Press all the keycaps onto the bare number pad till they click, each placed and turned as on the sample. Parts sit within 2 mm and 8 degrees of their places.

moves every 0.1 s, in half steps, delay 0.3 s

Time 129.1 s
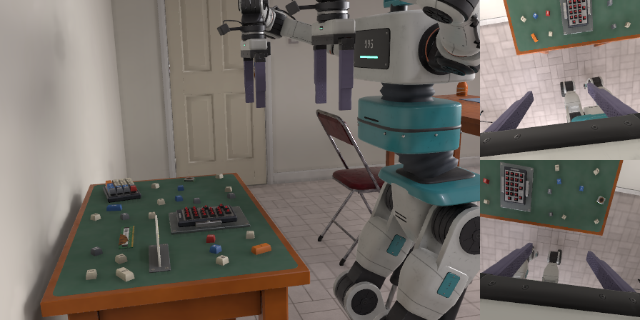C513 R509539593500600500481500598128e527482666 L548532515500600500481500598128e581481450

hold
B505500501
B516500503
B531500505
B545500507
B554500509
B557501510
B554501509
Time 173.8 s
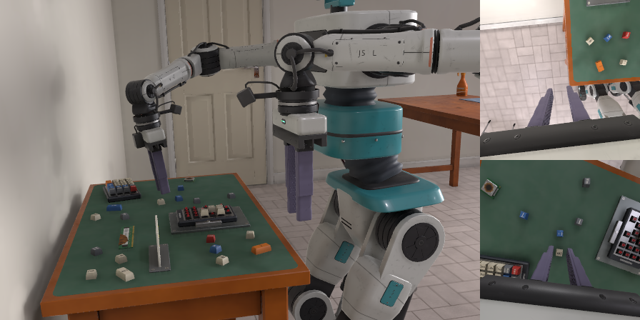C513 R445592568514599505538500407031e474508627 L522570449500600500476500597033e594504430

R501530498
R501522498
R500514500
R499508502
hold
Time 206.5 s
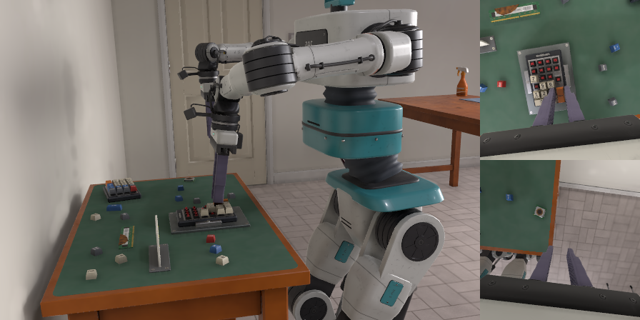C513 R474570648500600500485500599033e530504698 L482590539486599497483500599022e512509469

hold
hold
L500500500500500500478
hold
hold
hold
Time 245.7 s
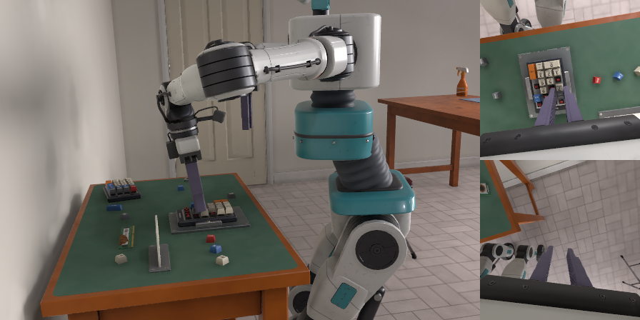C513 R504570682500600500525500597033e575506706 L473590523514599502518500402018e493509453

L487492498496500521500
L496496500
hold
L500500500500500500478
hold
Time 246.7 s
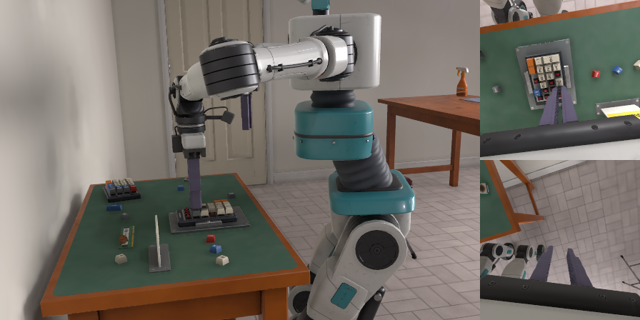C513 R504570682500600500525500597033e575506706 L471589522500600500518500402008e494508452

L500506500
L500510500
L500514500
L500516500
L500518500
L501524498
L501524498
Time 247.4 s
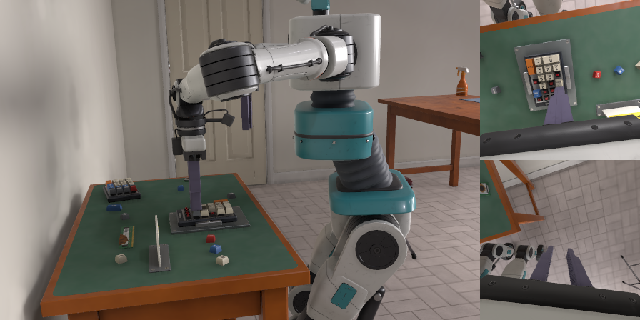C513 R504570682500600500525500597033e575506706 L471590522500600500518500402000e494509452

L501526498
hold
hold
L501504498
L501486503501496498531
L498476526501470498500
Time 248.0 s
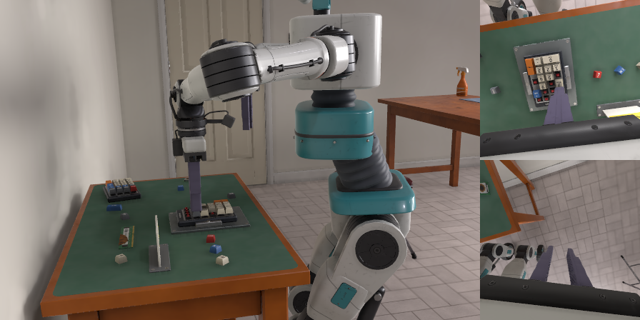C513 R504570682500600500525500597033e575506706 L471591522500600500518500402000e494509452

L497476555502442496500
L494488580503422495500
L491496594504410493500e444504563
L490500600505406494500e448508568
L489504602507404495500e456516570
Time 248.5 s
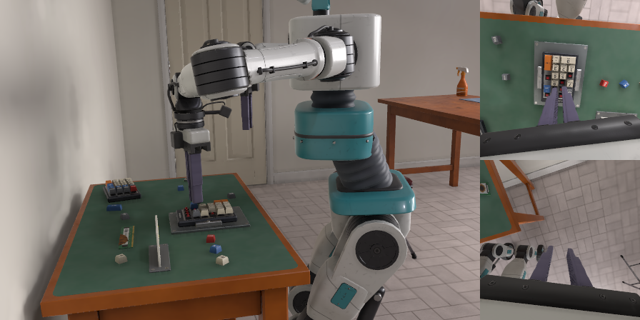C513 R504570682500600500525500597033e575506706 L470587530502600501546500411021e490509456

L489512602510404498500e463516564
L489516597509408500500
L491516580509422500500
L493514559507438499500
L495514533504458500500
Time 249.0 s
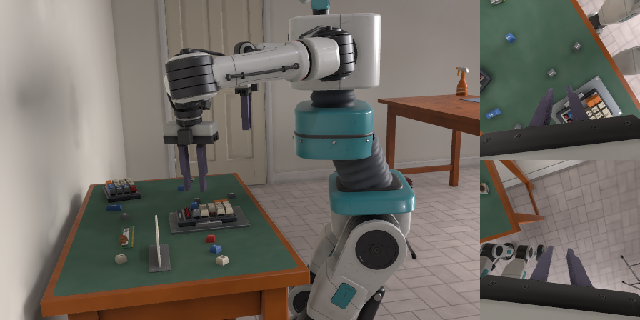C513 R504570682500600500525500597033e575506706 L468588558502600510598500479031e477512475

L496512516504476502500
L500508504502490501500
hold
hold
hold
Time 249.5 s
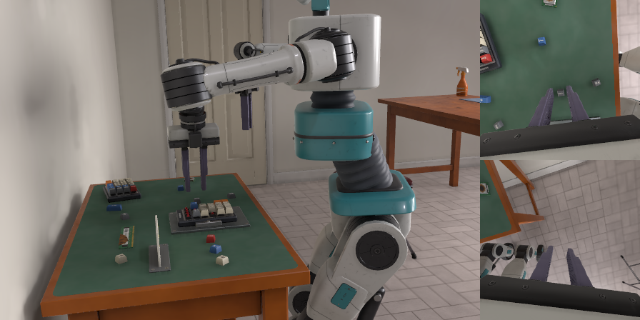C513 R504570682500600500525500597033e575506706 L466592569497599514597500522031e473517485

L500514500500508500495
L500528500500514500500
L500530500500512500500
L499522502
L500514500
L500508500
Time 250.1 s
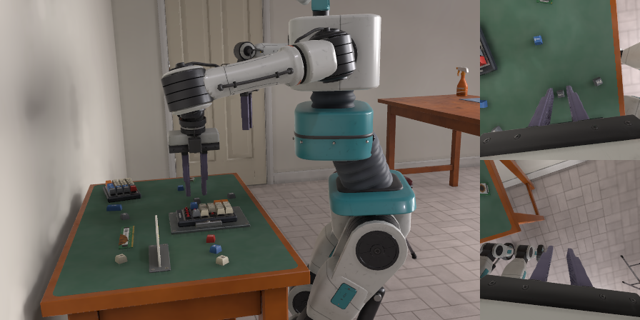C513 R504570682500600500525500597033e575506706 L467596569498599514599500516031e473519485

hold
hold
L500500500502500501488
hold
L500500500500500500500
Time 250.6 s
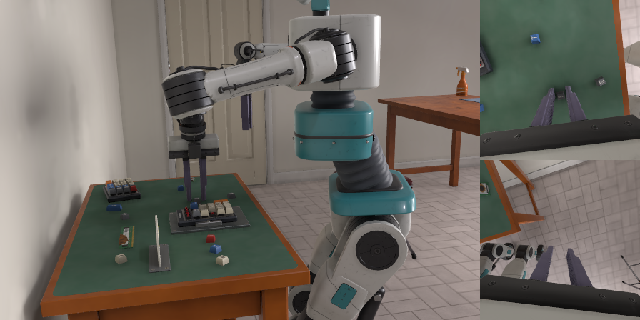C513 R504570682500600500525500597033e575506706 L466598569498599514599500515026e474520486

hold
hold
L500482500
L499466497500494500500
L496468478500470500500
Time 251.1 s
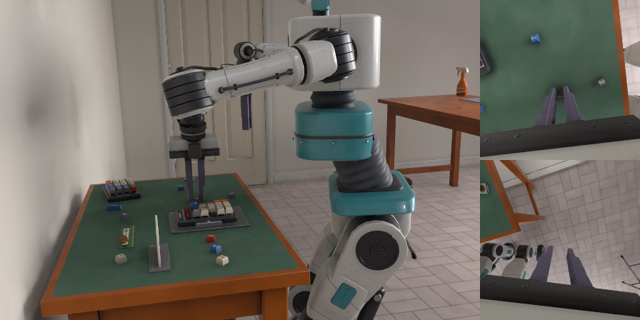C513 R504570682500600500525500597033e575506706 L467599569498599514599500515016e474520485

L493478456500444500500e513484460
L490480439500424500500
L489478432500412500500
L488478429500408500500
L489480428498406499500
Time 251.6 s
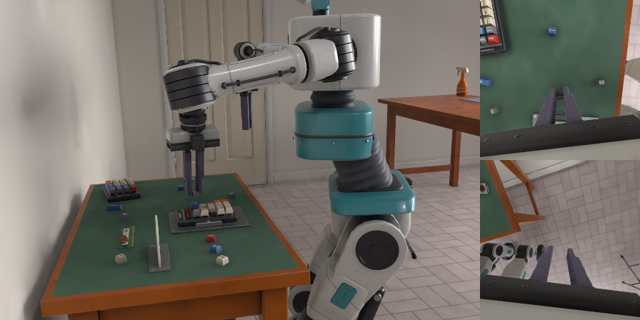C513 R504570682500600500525500597033e575506706 L465592563493599513590500543016e475517481

L488484427499406497500e523492462
L489490428501410498500e524490465
L494500441500424500500
L496506460500440500500
L496508476498460499500
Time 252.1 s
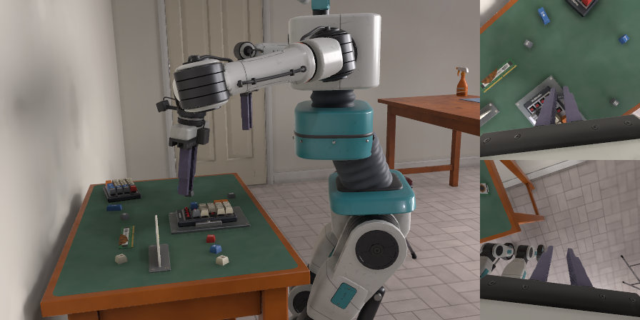C513 R504570682500600500525500597033e575506706 L462586543486599504525500597016e482515468

L499508488498476499500
L499506497
L500502500
hold
hold
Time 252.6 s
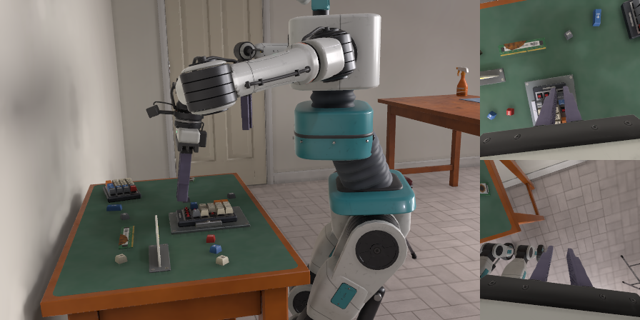C513 R504570682500600500525500597033e575506706 L461588535486599498483500598016e485516463

L498508499
L498516499
L500514500
L500510500
hold
L500504500500498500506
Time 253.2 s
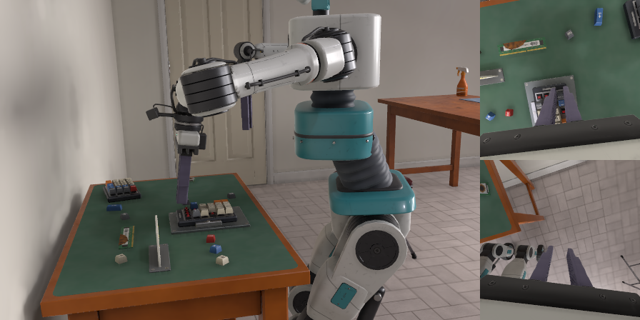C513 R504570682500600500525500597033e575506706 L461590535486599497483500599016e485517463

hold
hold
hold
hold
hold
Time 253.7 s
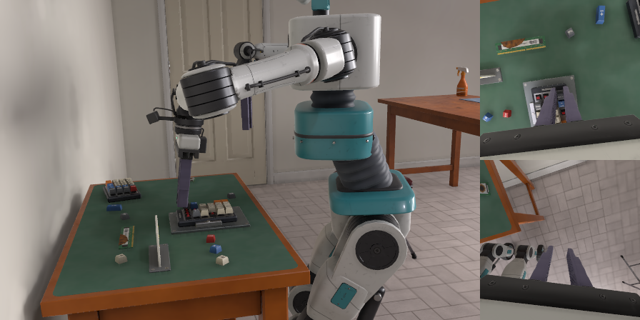C513 R504570682500600500525500597033e575506706 L461591535486599497482500598016e485518463

L500498500501500498500
L508490502503500486500
L516484504505500473500
L513488504505502478500
hold
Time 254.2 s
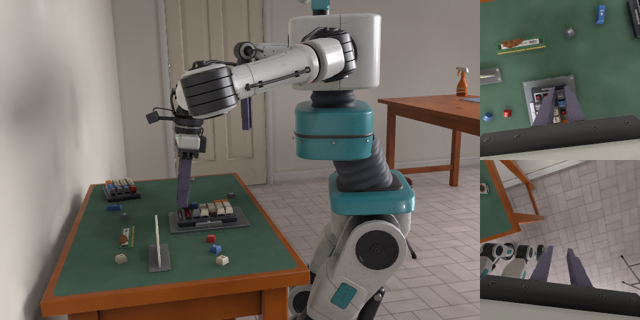C513 R504570682500600500525500597033e575506706 L461591535486599497482500598022e485517463

L503500499
L501500498500500500478
L500500500
hold
hold
hold
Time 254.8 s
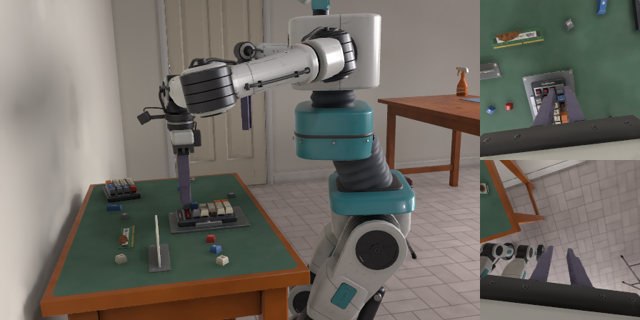C513 R504570682500600500525500597033e575506706 L463589535500600500483500599022e485517464

hold
hold
L500504500
L500510500
L500516500
L500518500
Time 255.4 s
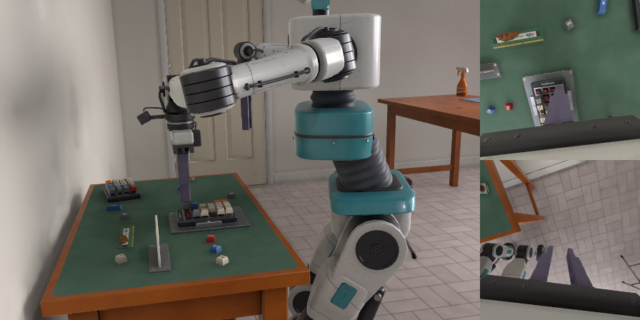C513 R504570682500600500525500597033e575506706 L463589536500600500483500599000e485517464

L500518500
L500524500
L501524498
L501526498
hold
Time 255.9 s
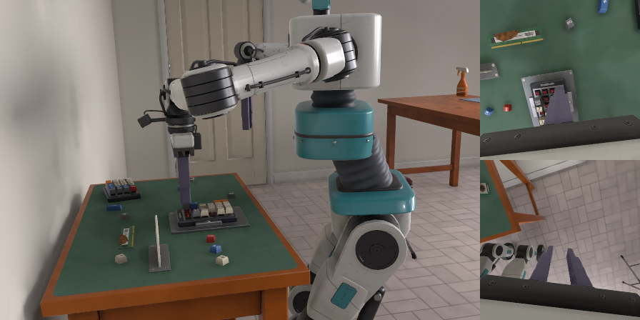C513 R504570682500600500525500597033e575506706 L463591536500600500483500599000e485518464

hold
L501506498
L495486502500500500531e496488504
L470476512499502502500e485484517
L440474526499506506500e473488536
L411482538498508508500e464492554
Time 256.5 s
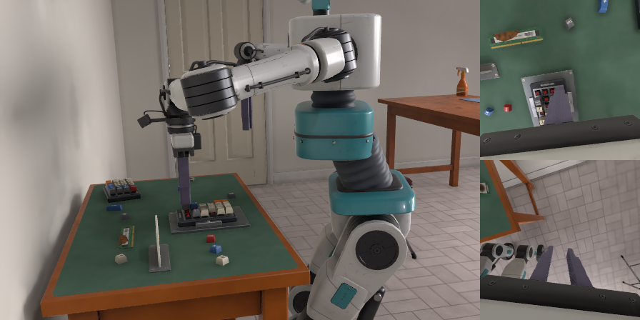C513 R504570682500600500525500597033e575506706 L463590535500600500483500599000e485518464

L394490543498510508500e461492563
L385498545500510509500e463496569
L385506545500510509500e468502573
L387512546499510511500e472506578
L390518545501510512500e475504581
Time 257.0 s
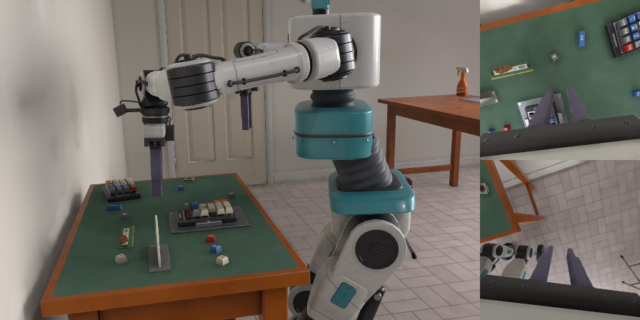C513 R504570682500600500525500597033e575505706 L442586544495600499490501599031e477515475

L408520537502508510500
L430516528500506509500
L458514517501506507500
L480514508
L492510503500500504500
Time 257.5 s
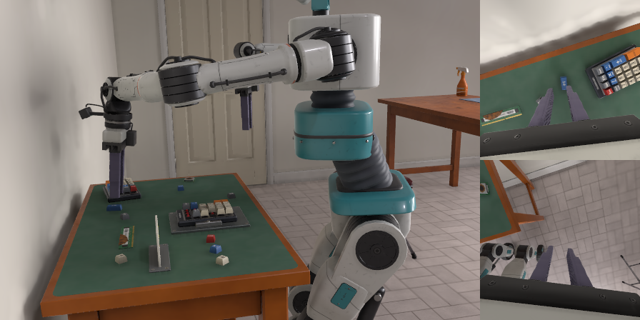C513 R504570682500600500525500597033e575506706 L415590556488599500498500600031e470516496

hold
hold
L500500500500500500500
hold
L500502500500500500495
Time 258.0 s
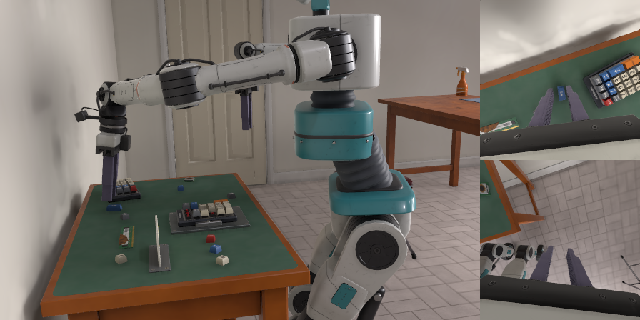C513 R504570682500600500525500597033e575506706 L411592558485599500500500600031e470517501

L501514503500502500500
L500526504
L500528504500502500500
L502522501
L500514500
L498506499
L499502502
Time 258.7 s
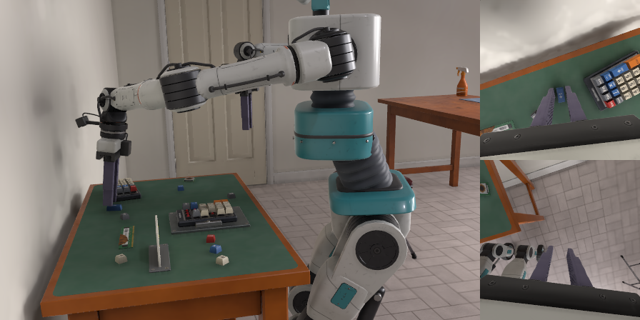C513 R504570682500600500525500597033e575506706 L411596558486599500501500600026e470520503

hold
L500500500500500500488
hold
hold
hold
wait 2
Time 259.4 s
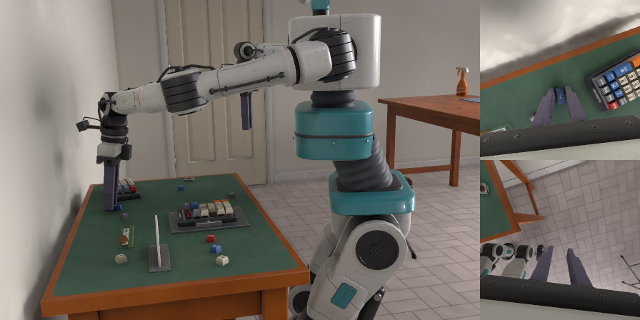C513 R504570682500600500525500597033e575506706 L411598558485599500501500600026e470521503

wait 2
L500484500
L504468500500506500500
L525470495500532500500
L552484486500564500500e508486435
L570490481501586498500
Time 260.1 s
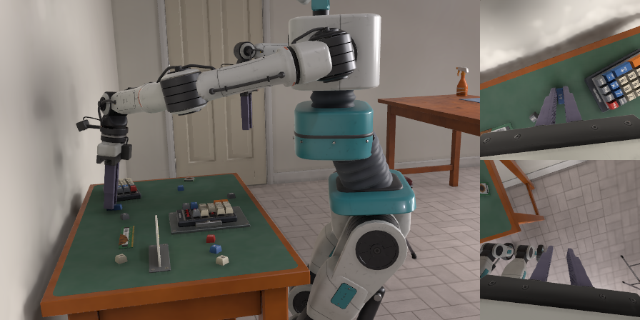C513 R504570682500600500525500597033e575506706 L411597558485599500501500600016e470520503

L580488480501598498500
L584486480501602498500
L584486480498604499500e525492437
L585488478498604499500e522484448
L585488478499604497500
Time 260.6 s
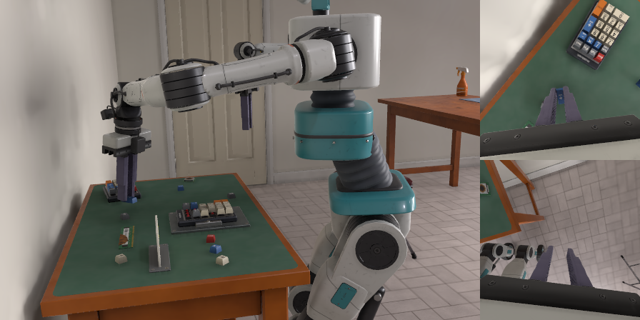C513 R504570682500600500525500597033e575506706 L425592555488599509558500581016e473517486

L586488476499604497500
L584488475499604497500
L585490473499604497500
L587492474499604497500
L585496473501604498500e514492480
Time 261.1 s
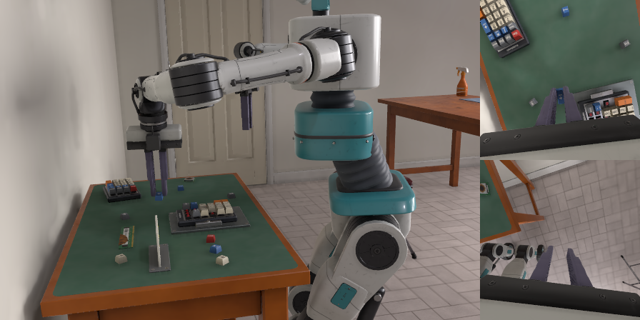C513 R504570682500600500525500597033e575506706 L448588548499599514600501497016e480514471

L581500473501602498500e512488481
L565504477498586499500
L547506483498566499500
L527508491501544498500
L514510494501526498500
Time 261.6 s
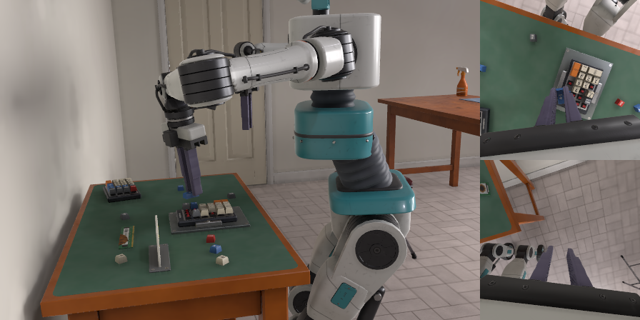C513 R504570682500600500525500597033e575506706 L471586541512599508553501415016e484513464

L504506497498512499500
hold
hold
hold
L502504501
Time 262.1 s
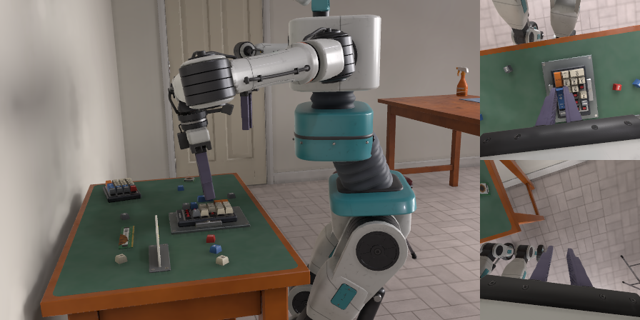C513 R504570682500600500525500597033e575506706 L478588538514599502517500402016e484514463

L504508502
L502510501
L500508500
L500506500
L500504500502500501506
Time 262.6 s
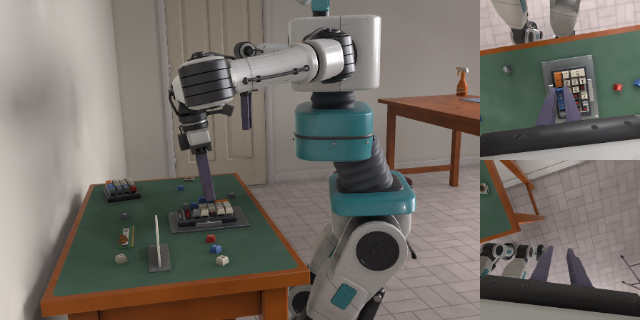C513 R504570682500600500525500597033e575506706 L478589538514599502518499402016e484514464

hold
L501500498500500500500
hold
L498498499499500502500
L489494499496500516500
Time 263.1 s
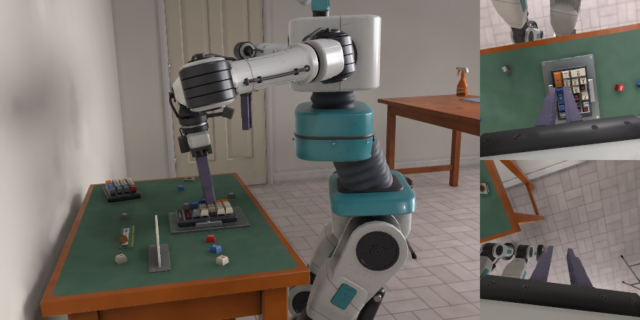C513 R504570682500600500525500597033e575506706 L478590538514599503518500402018e485515463

L481490497495500527500
L486492497496500521500
L494496499
hold
L499500502500500500478
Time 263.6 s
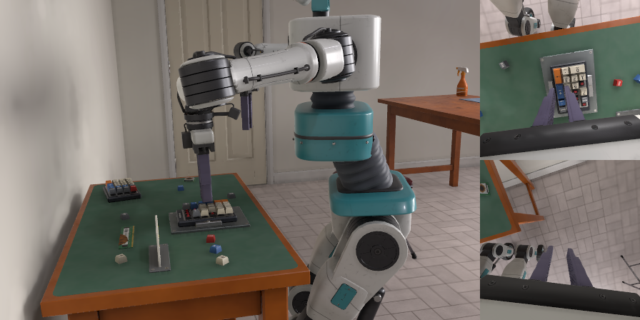C513 R504570682500600500525500597033e575506706 L476589538504600501517500402022e484514463

hold
hold
hold
hold
hold
hold
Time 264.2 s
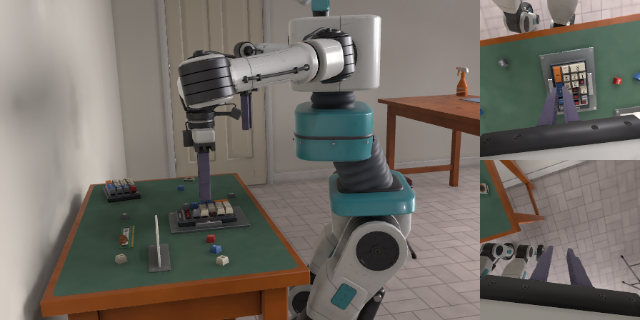C513 R504570682500600500525500597033e575506706 L475589538500600500518500402001e484513464

L501504498
L501510498
L500516500
L500518500
L500518500
L500524500
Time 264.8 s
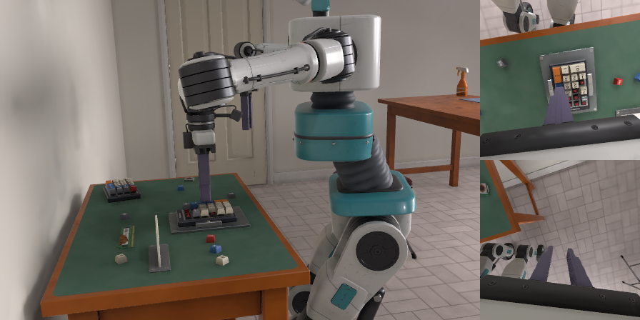C513 R504570682500600500525500597033e575506706 L475590537500600500518500402000e484514463

L500524500
L500526500
hold
hold
L500504500
L503486504501496498531
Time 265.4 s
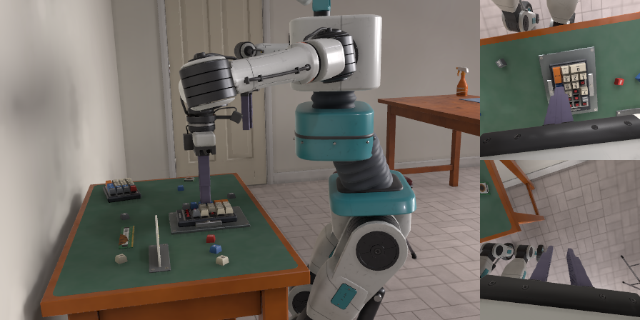C513 R504570682500600500525500597033e575506706 L475591538500600500517500402000e484514464

L509478518501472498500
L513478536502444496500
L520488555503426495500e473500540
L523496565503416495500
L525500571504412496500
L524502572506410496500
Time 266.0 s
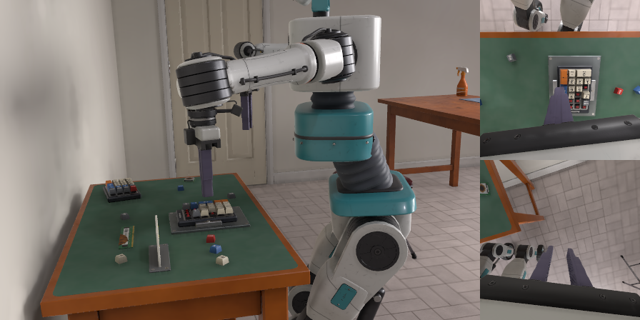C513 R504570682500600500525500597033e575507706 L476588540501600500532500405000e482514466

L524506572506410496500
L522508572508410497500
L522510572507410499500
L521512569507414499500
L515514555508426502500e493524550
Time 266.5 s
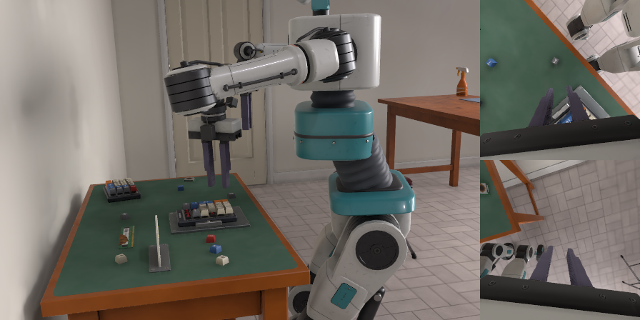C513 R504570682500600500525500597033e575506706 L483587560503600507594500465031e475519481

L511514537506440501500e496518534
L505512521504460500500
L502510510502478501500
L501506503502490501500
hold
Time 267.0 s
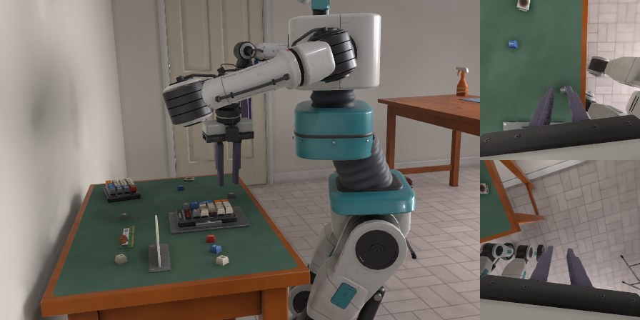C513 R504570682500600500525500597033e575506706 L488590576495599512595500531031e473526495

hold
hold
L502514501500504500495
L502528501500508500500
L499530502
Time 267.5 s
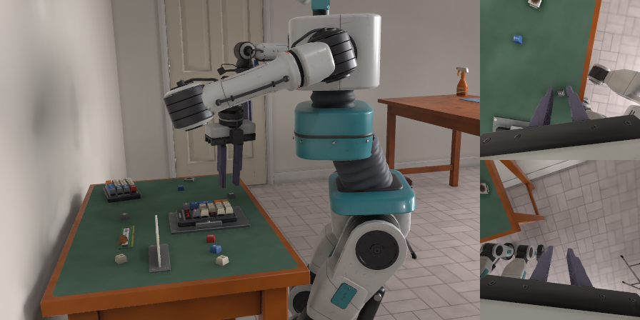C513 R504570682500600500525500597033e575506706 L489592577493599513589500546031e473527496

L500522500
L500514500
hold
L500502500
L500500500500500500488
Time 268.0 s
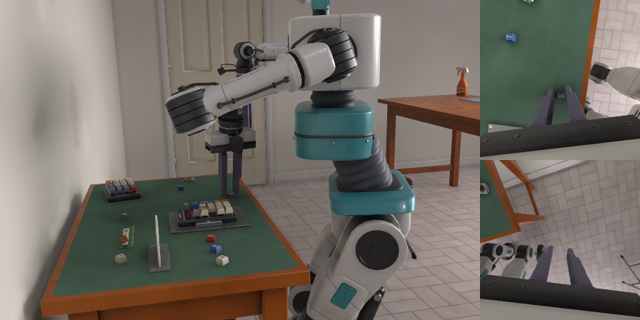C513 R504570682500600500525500597033e575506706 L489598578494599513590500543026e474530496

hold
L500500500
hold
hold
hold
L500482500
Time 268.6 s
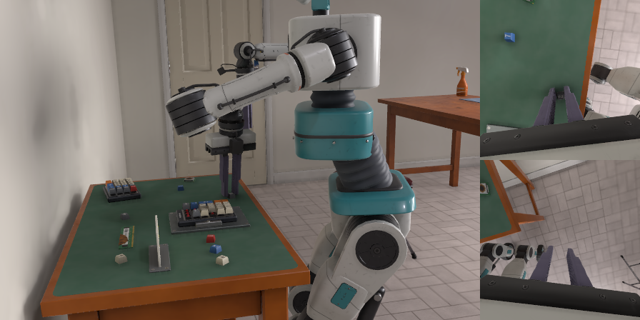C513 R504570682500600500525500597033e575506706 L489598578494599513590500543016e474531496

L497468496500506500500
L488470476500528500500
L478480451498554499500
L470482436500572500500
L465480427500582500500
L465480422500588500500
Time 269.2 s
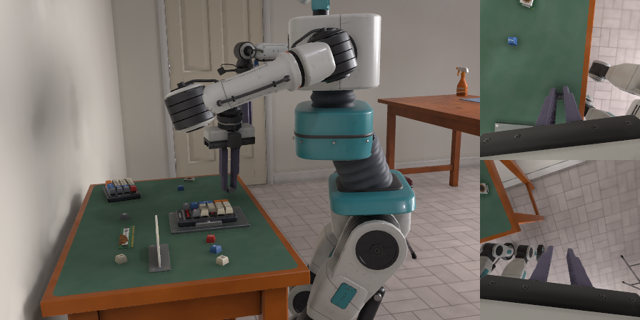C513 R504570682500600500525500597033e575506706 L488594577494599514592500539016e473527493

L463480421500588500500
L463482421500588500500
L464486419497588501500e525472454
L463492419499588502500e524474461
L463498421500586500500
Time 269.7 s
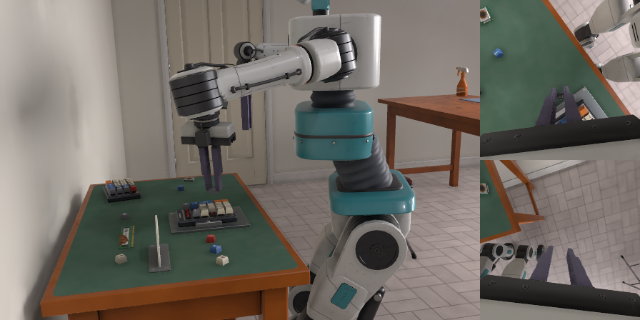C513 R504570682500600500525500597033e575506706 L478588556506599514592500461016e480518472

L469504433498574499500
L477506453499560502500
L487508473499540502500
L496508487500522500500
L498506495500510500500
